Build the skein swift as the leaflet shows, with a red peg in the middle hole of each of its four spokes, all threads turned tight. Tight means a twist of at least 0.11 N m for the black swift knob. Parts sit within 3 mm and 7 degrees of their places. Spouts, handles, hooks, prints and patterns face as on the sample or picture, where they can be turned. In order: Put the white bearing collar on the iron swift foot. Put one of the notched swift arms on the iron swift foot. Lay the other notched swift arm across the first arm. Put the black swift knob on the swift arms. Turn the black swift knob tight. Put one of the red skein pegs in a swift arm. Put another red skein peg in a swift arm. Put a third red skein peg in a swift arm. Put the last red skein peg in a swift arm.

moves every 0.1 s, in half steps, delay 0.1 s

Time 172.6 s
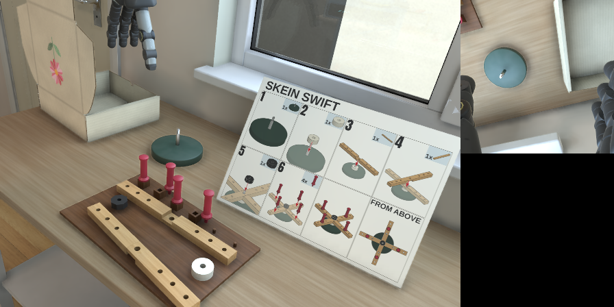C531 R450571491500600500445500583152t500408676i530590678m500590678r470590678e425443396

hold
R503496491500502500500t500503500i500497500m500497500r500497500
R510488478500504500500t500507500i500493500m500493500r500493500
R520490458500514500500t500510500i500490500m500490500r500490500
R528502442500528500500t500510499i500490499m500490499r500490499
R529510438500536500500t500509499i500490499m500490499r500490499
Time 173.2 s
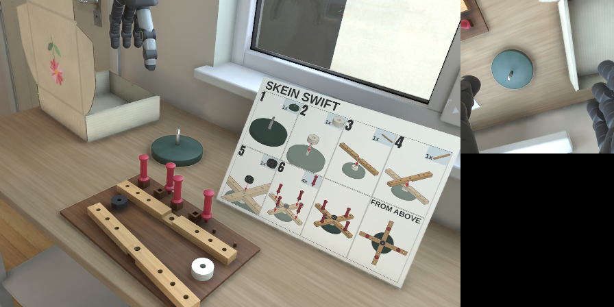C531 R453570485500600500450500587142t500416677i530581679m500581679r470581679e424441393

R528512442500540500500t500508500i500490500m500490500r500490500
R526512448500540500500t500507500i500490500m500490500r500490500
R523514449500540500500t500507500i500489500m500489500r500489500
R524514451500540500500t500507500i500488500m500488500r500488500
R523514449498540499500t500507499i500488500m500488500r500488500
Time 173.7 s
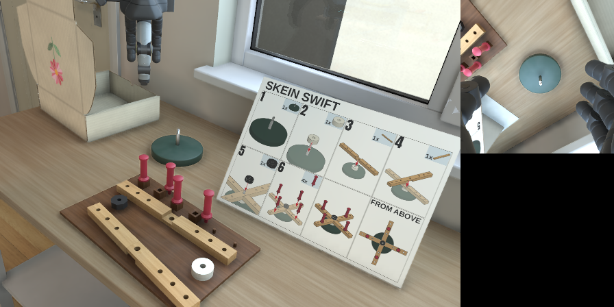C531 R460574469500600501488499599111t500428676i530563678m500563678r470563678e421436385

R523516449498540499500t500508499i500489500m500489500r500489500
R525516450500540500500t500509499i500489500m500489500r500489500
R525514450500540500500t500509500i500489500m500489500r500489500
R525514450500540500500t500510500i500488500m500488500r500488500
R523516449498540499500t500511500i500488500m500488500r500488500
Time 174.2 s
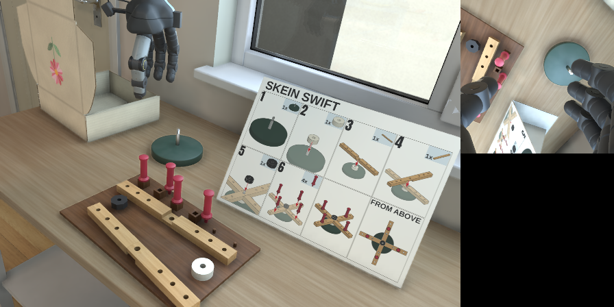C531 R466577458500600500520500598086t500439676i530548678m500548678r470548678e420434383

R522516451500540500500t500511500i500489500m500489500r500489500
R523516449500540500500t500510500i500495500m500495500r500495500
R525516450500540500500t500511500i500496500m500496500r500496500
R522516451500540500500t500511500
R522516451498540499500t500501500i500499500m500499500r500499500
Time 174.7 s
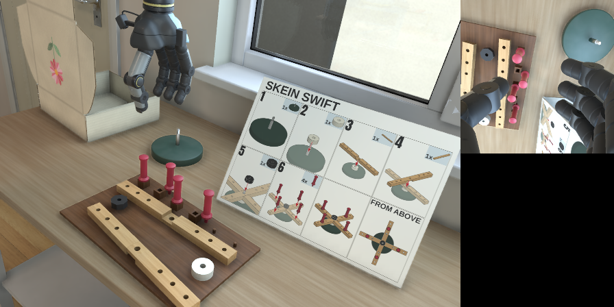C531 R472582445500600500554500584060t500453676i530537678m500537678r470537678e420433380

R523514449498540499500t500507499i500495499m500495499r500495499
R523516449500540500500t500502500i500499500m500499500r500499500
R525516450500540500500t500505500
R524516451500540500500t500503500i500499500m500499500r500499500
R522516451500540500500t500512498i500494499m500494499r500494499
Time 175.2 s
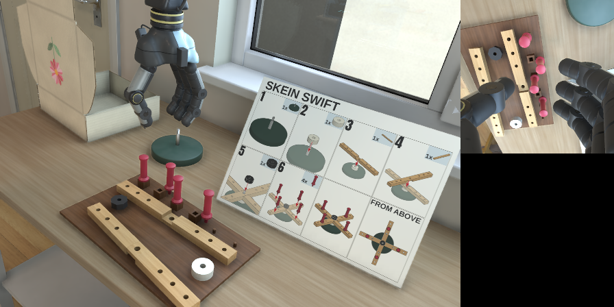C531 R478586431500600500582500557051t500460676i530534678m500534678r470534678e421433378

R523516449500540500500t500501500i500501500m500501500r500501500
R525516450500540500500t500500501
R525518450498540499500t500497501
R522516451498540499500
R522516451500540500500
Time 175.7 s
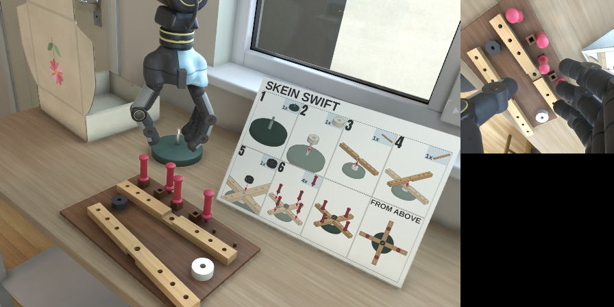C531 R484590419500600500596500527049t500463676i530535678m500535678r470535678e423433377

R525516450500540500500
R525516450500540500500
R523516449498540499500
R523516449498540499500
R522518451500540500500
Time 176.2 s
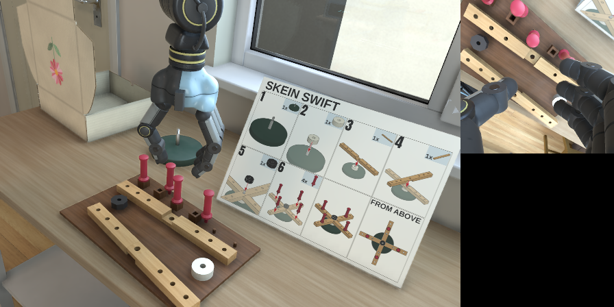C531 R490594406500600500600500491049t500463676i530535678m500535678r470535678e426434376

R522516451500540500500
R522516451500540500500
R525516450499540497500
R525518450498540499500
R523516449500540500500
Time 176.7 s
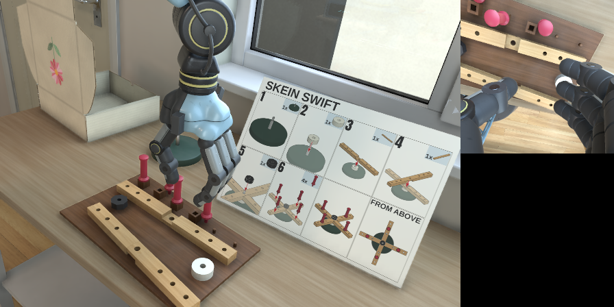C531 R496599392500600500588500453049t500463676i530535678m500535678r470535678e431437376

R524516447500540500500
R525518439501538498500
R525520437498532499500
R525518439500520500500
R517512459500510500500
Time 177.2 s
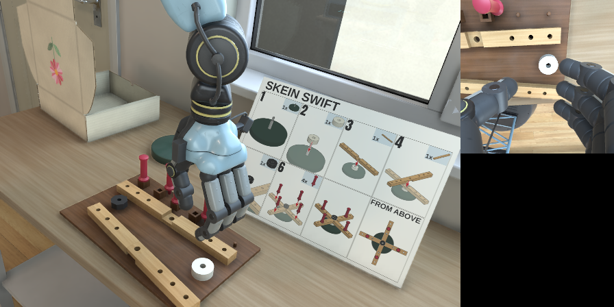C531 R502604379500600500571500430049t500463676i530535678m500535678r470535678e436440374

R508506479
hold
R499500502
hold
R501512503
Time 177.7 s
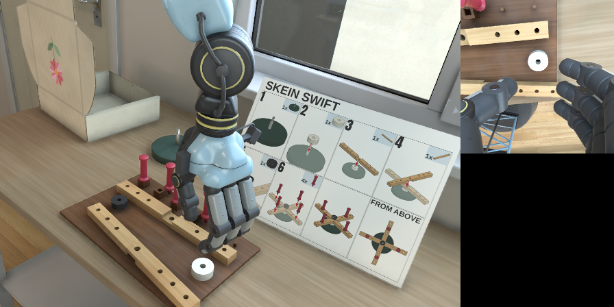C531 R504605375500600500570500428049t500463676i530535678m500535678r470535678e439441372

R506532507
R507554505
R503568503
R500566500
R500556500
